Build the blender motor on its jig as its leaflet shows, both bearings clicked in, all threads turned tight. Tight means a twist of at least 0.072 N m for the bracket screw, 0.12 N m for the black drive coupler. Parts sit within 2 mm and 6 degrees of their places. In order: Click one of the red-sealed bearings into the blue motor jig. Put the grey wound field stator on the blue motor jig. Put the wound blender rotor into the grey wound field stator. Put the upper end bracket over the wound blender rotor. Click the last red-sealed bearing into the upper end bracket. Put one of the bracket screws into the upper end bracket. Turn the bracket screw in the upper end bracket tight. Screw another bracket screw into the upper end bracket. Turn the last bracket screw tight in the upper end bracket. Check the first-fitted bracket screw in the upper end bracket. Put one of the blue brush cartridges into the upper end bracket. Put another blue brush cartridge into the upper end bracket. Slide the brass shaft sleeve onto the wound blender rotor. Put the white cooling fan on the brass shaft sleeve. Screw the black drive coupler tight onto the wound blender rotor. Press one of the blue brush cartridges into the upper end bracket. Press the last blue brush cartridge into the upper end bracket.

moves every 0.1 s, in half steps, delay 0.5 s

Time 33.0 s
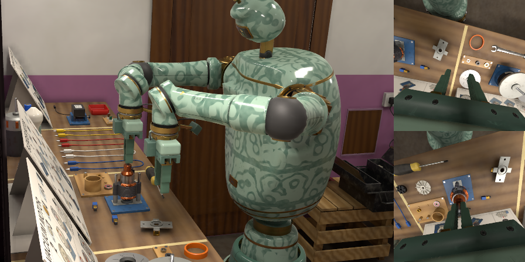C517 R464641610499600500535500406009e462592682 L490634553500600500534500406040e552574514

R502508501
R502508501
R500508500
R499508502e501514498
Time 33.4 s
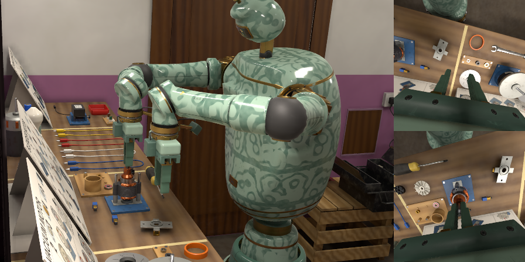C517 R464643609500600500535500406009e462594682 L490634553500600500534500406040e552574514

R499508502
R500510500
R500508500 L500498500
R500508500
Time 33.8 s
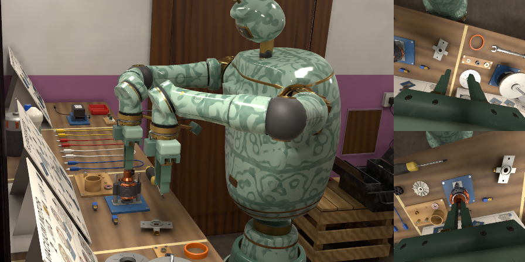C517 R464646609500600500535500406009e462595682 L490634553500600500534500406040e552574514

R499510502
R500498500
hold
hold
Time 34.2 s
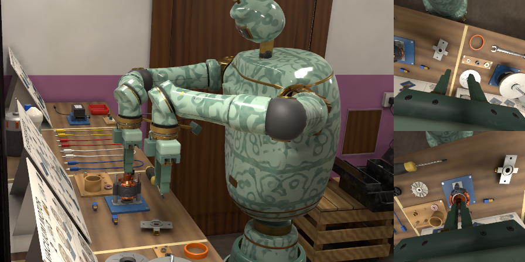C517 R464648609500600500535500406009e462598682 L490634553500600500534500406040e552574514

hold
hold
hold
R501500503500502500516 L500522517500506500509
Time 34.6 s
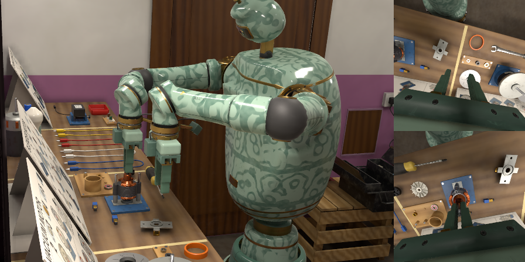C517 R464648609500600500535500406009e462597682 L490634553500600500534500406040e552574514

R501496503 L497548535500512500523
R502472501500500500500 L495576554500516500500
R500444504 L493588564500520500515
R494434526 L495594569500522500500
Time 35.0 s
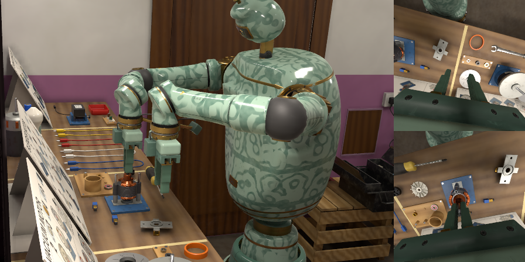C517 R464648609500600500535500406009e462597682 L490634553500600500534500406040e552574514

R486442553500500500505 L496590567499522502506
R476464585e488482581 L496572556501518503500
R471486609501500498503e491500602 L496550539502512501500
R467496620e498506617 L498526521
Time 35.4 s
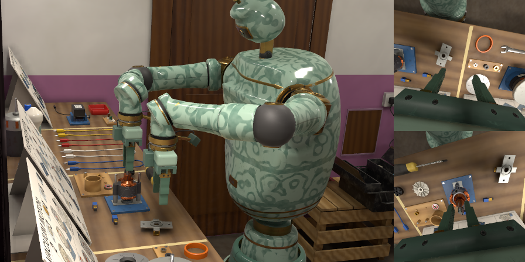C517 R464640610500600500534500406025e462593682 L489650564500600500521500402078e544581517

R467500620503500499503e507506616
R469500621e516506611
R469500621502500501503e524508610
R468498618e531506604
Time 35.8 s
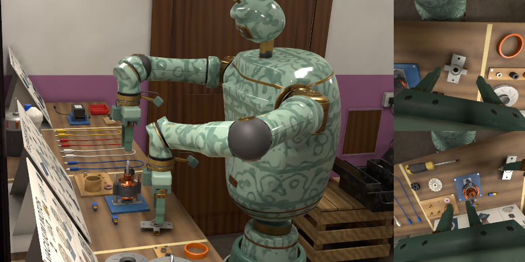C517 R459634626500600499534500406033e460588698 L488663574500600500511500401084e535590521

R470500613e536506597
R477500590e530504572
R484500565
R492498533
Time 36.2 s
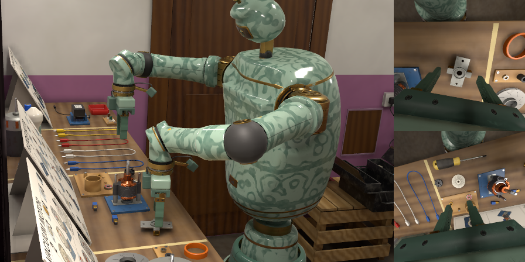C517 R452634653499600499534500406039e463590721 L488664575500600501510501401084e535590522

R498500512
R499500502
hold
L500502500
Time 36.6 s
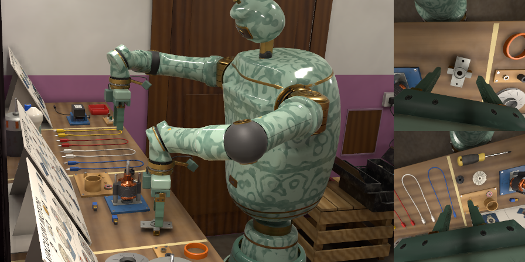C517 R448634669500600500534500406039e469591737 L488664575500600501510501401084e535590522

L496516499499502502500
L494530498497502501500
L496534499
L500528500
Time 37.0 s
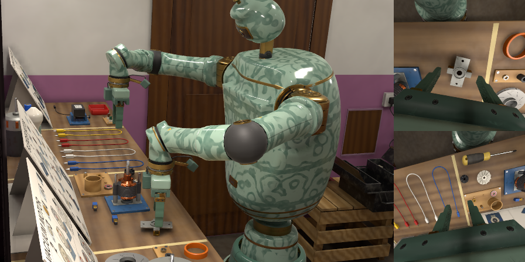C517 R447634671500600500534500406039e470591738 L488664575500600501510501401084e535590522

hold
L503504499500500500469
hold
hold
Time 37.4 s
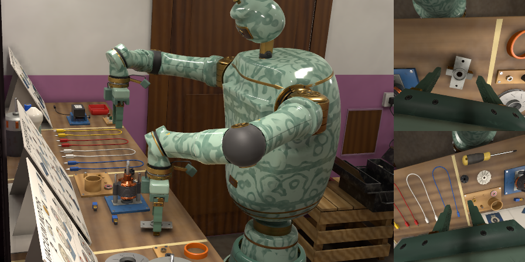C517 R447634671500600500534500406039e470591738 L487669575500600499510499400084e534593523

hold
L499494502
L495472509500498500500
L488444519500496500500
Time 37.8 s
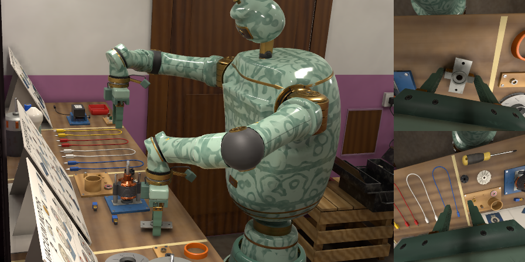C517 R447634671500600500534500406039e470591738 L487671575500600499509499400064e534595523

L474422539500492500500
L461412558500490500500
L455408568500488500500
L454408570500486500500
L454408570502484501500
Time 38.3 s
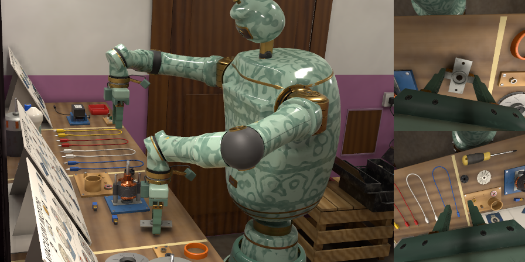C517 R447634670500600500534500406039e470591738 L486666576500600499511500401063e532591523

L451412571502486501500
L446438580500484500500
L447470583500484500500
L459502562499488502500
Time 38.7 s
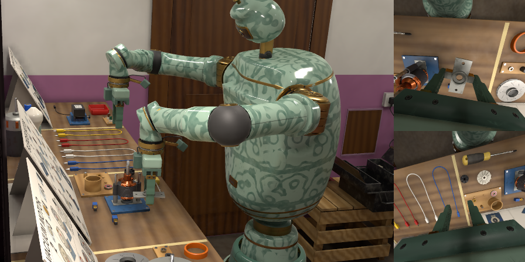C517 R447634671500600500534500406039e470591738 L478650588500600499518499402063e522579534

L476522534501494503500
L491522512
L499510502
hold
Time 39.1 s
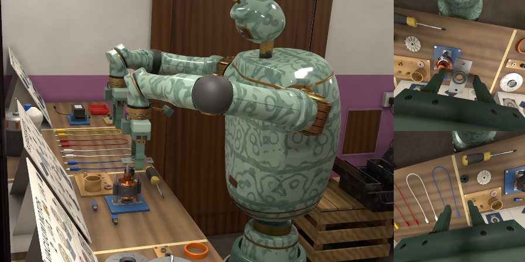C517 R447634671500600500534500406039e470591738 L468635604501600499530499405063e512570550

hold
hold
L503504499500498500500
L503508499
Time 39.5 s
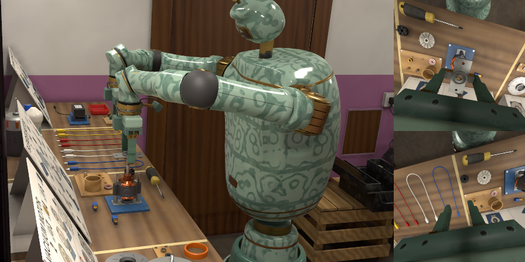C517 R447634670500600500534500406039e470591738 L463638610500600500534500406063e510572555

L502510501
L502510501
L502512501
L502510501
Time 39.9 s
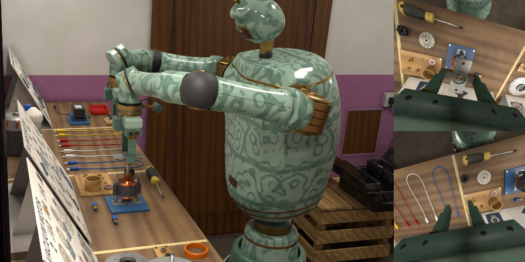C517 R447634671500600500534500406039e470591738 L464638610500600500534500406063e510572555

L502510501
L502510501
L502510501
L502510501
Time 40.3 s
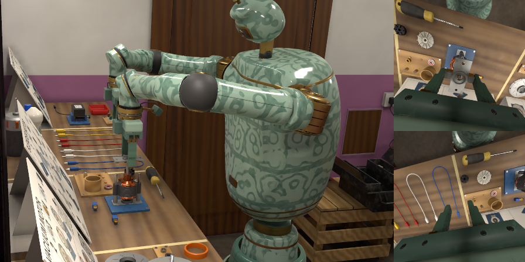C517 R447634671500600500534500406039e470591738 L464641610500600500534500406063e509573554

L500510500
L500510500
L500510500
L503512499
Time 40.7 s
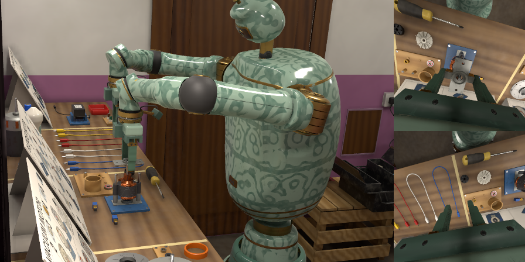C517 R447634671500600500534500406039e470591738 L464643610500600500534500406063e509575554

L503512499
L502510501
L500510500
L500510500
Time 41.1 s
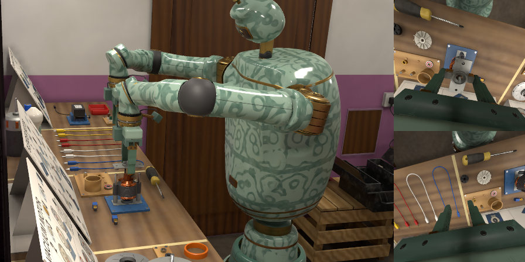C517 R447634671500600500534500406039e470591738 L464646610500600500534500406063e509576555

L500510500
L502510501
L502510501
L502510501
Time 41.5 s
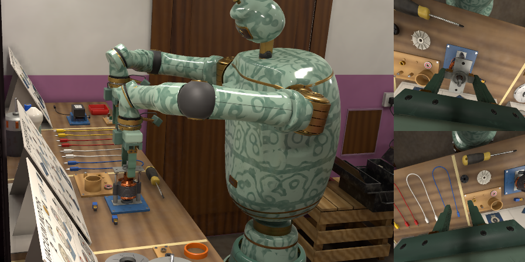C517 R447634671500600500534500406039e470591738 L464648610500600500534500406063e508578554

L502508501
hold
L500500500
hold
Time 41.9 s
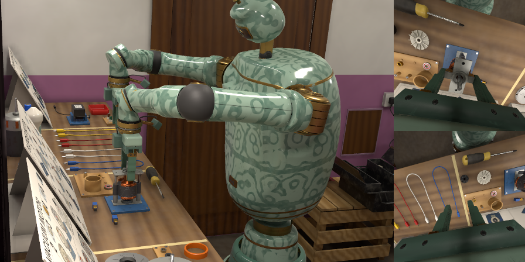C517 R447634671500600500534500406039e470591738 L464650610500600500534500406063e508579555

hold
hold
hold
hold
L502498501501500498512
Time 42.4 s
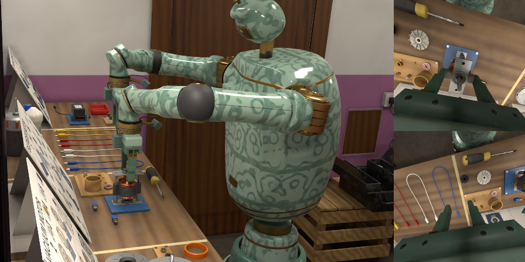C517 R447634671500600500534500406039e470591738 L464650610500600500534500406063e508579555

R501502496 L502494501
R501516475 L503472499
R501532447 L505446491500500500506
R501550419 L517430466
R501562402 L531432437500500500490
R502568394 L543454409498500499492
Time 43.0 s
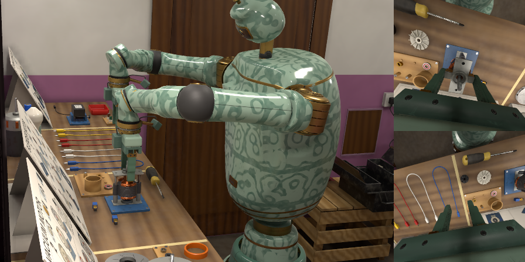C517 R447634670500600500534500406039e470591738 L464650610500600500534500406063e508579555

R503568392 L549478399500500500503
R502572400e491556405 L551492393
R501574413497502501500 L552494391499500497493
R502570445 L555494390499500497500
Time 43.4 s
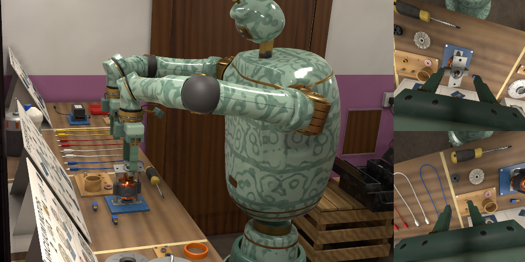C517 R447644656500600501534500406039e464596725 L467638604500600500534500406053e513571548

R500556478 L554496392499500497494
R501532498499500502500 L553496396
R500512500 L547496405498500499497
L538496422
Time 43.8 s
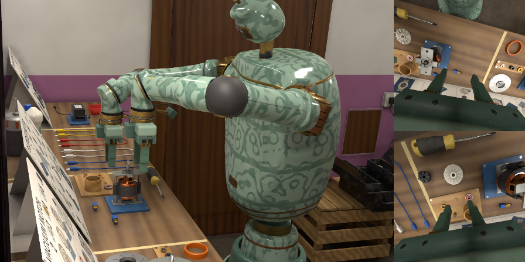C517 R447659635501600501534501406039e462606705 L477635582500600500534500406049e528570530

L528498444
L516500470
hold
R502498501
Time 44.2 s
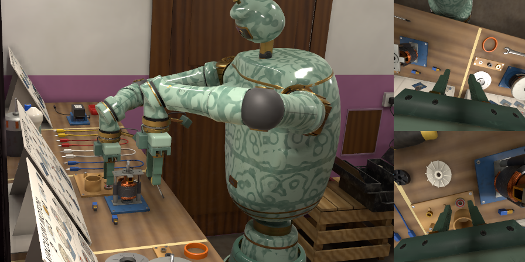C517 R447666632500600500533500406039e463611703 L487633561500600500534500406040e545572518

hold
R502500501
R503514499
R503526497500498500500
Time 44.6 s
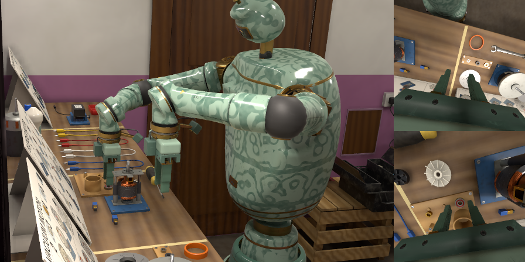C517 R447667632500600500533500406039e463611703 L490633553500600500534500406040e552573514

R503520499
R500508500
hold
hold
R502498501
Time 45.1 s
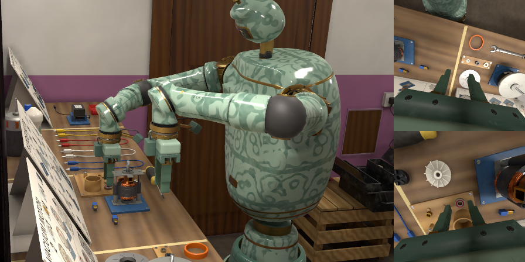C517 R447669632500600500534500406039e463613702 L490633553500600499534499406040e552573514

R502498501500500500475
hold
hold
hold
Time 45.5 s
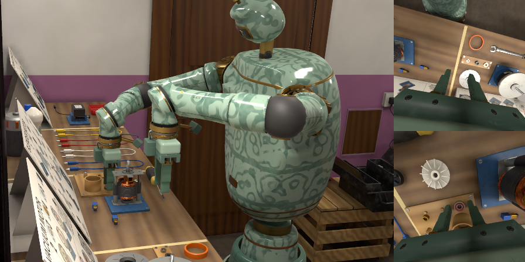C517 R447670632500600500534500406039e463614702 L490633553500600499534499406040e552573514

R500486500
R502462501
R503440499
R506424496
R516418480
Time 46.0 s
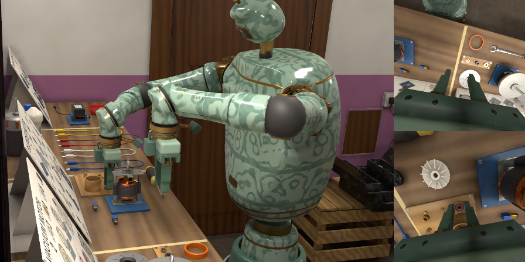C517 R447670632500600500534500406025e463614702 L490633553500600499534499406040e552573514

R529418462
R542418447
R546420441e498446444
R549430439e503454441
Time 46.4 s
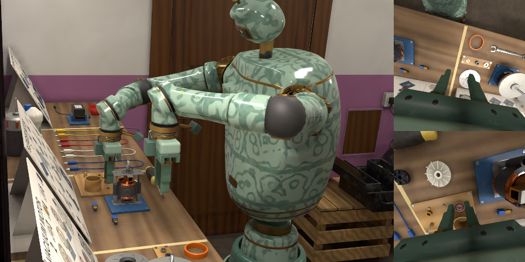C517 R447662632500600500534500406025e462607702 L490633553500600499534499406040e552573514

R550442438
R542466445
R530494460
R517510479498500499500
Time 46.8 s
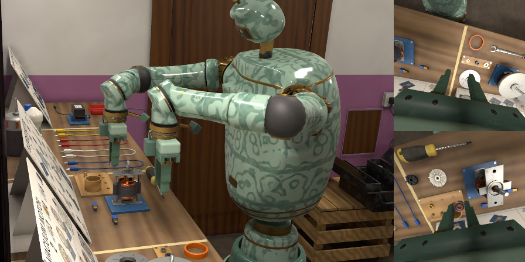C517 R454645623499600500534501406025e460594693 L490633553500600499534499406040e552573514

R507508492
hold
hold
hold
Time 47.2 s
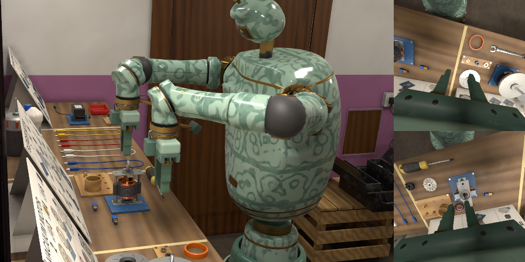C517 R463635611500600501534501406025e462588682 L490633553500600499534499406040e552573515

R501502503
R501506503
R501508503
R499510502
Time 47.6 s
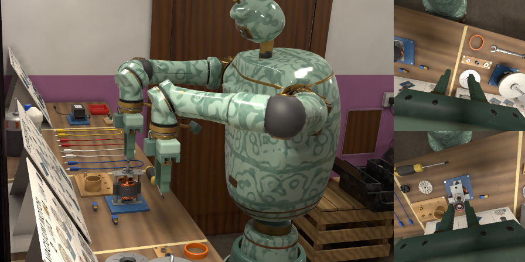C517 R464636609500600500534500406025e462589681 L490633553500600499534499406040e552573514

R500510500
R500510500
R502510501
R502512501
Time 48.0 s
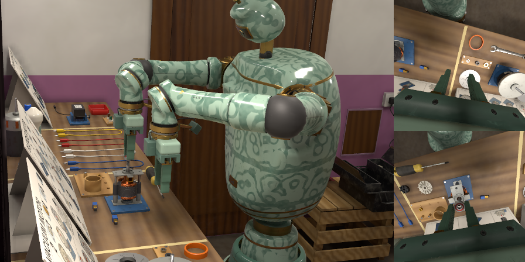C517 R464638610500600500534500406025e462590681 L490633553500600499534499406040e552573514

R502512501
R500510500
R500510500
R502510501
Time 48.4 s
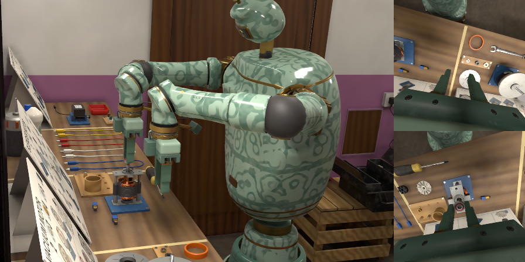C517 R464640609500600500534500406025e462591682 L490633553500600499534499406040e552573514

R502510501
R499510502
R499510502
R502510501
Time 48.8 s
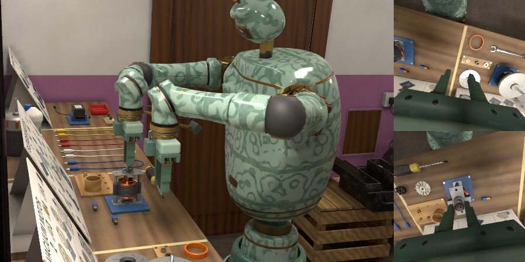C517 R464643609500600500534500406025e462593682 L490633553500600499534499406040e552573514

R502510501
R502510501
R500510500
R500512500
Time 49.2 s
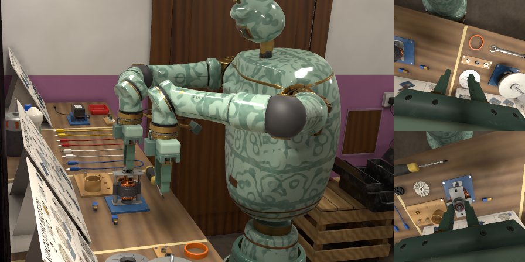C517 R464645610500600500534500406025e462595682 L490633553500600499534499406040e552573514

R500516500
R500520500e502522501
R500524500
R500526500
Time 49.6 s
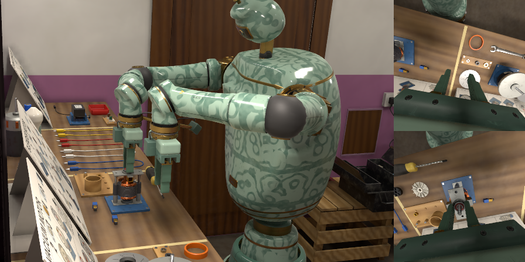C517 R464647610500600500534500406025e462596682 L490633553500600499534499406040e552573514

R500530500
R498500499500500500500
R500500500501500498500
R500502500
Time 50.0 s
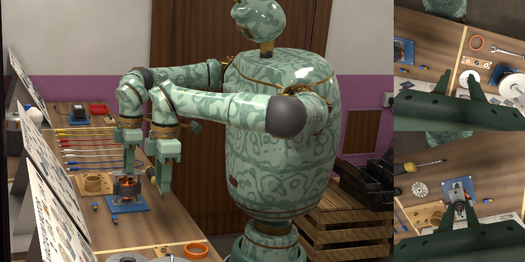C517 R464647610500600500534500406025e462597682 L490633553500600499534499406040e552573514

hold
hold
hold
R502500501500500500510
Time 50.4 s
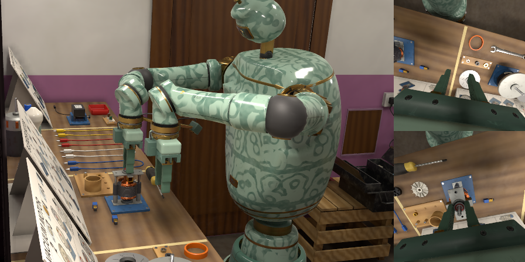C517 R464647609500600500534500406025e462597682 L490634553500600500534499406040e552573514

R501496503500500500506
R503486503
R504478501
R502484501
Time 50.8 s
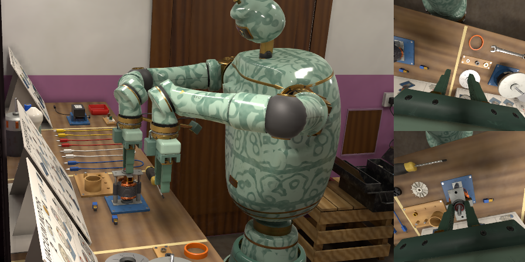C517 R464647609500600500534500406025e462597682 L490633553500600499534499406040e552573514

R502492501
hold
hold
R500500500500500500484
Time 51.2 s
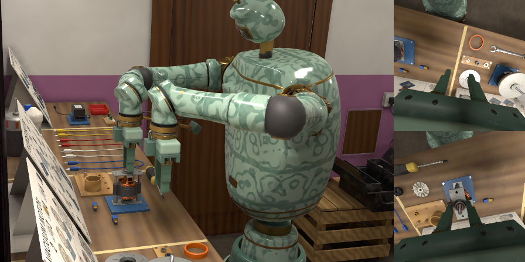C517 R464645610500600500534500406031e462595682 L490633553500600499534499406040e552573514

hold
hold
hold
hold
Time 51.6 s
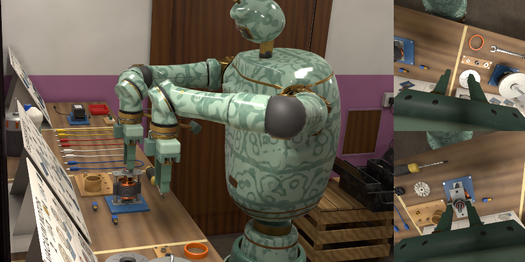C517 R464644610500600500534500406031e462595682 L490633553500600499534499406040e552573514

hold
R502500501
R502504501
R500510500
R500510500
R500510500
R502510501
R502514501
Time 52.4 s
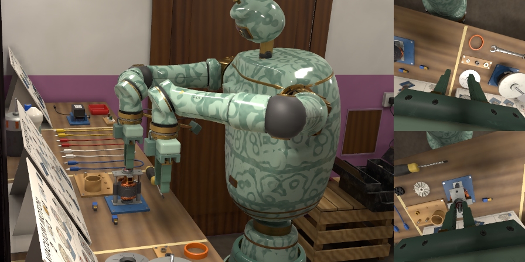C517 R464644610500600500534500406015e462595682 L490633553500600499534499406040e552573514

R502518501
R502522501
R502526501
R502528501
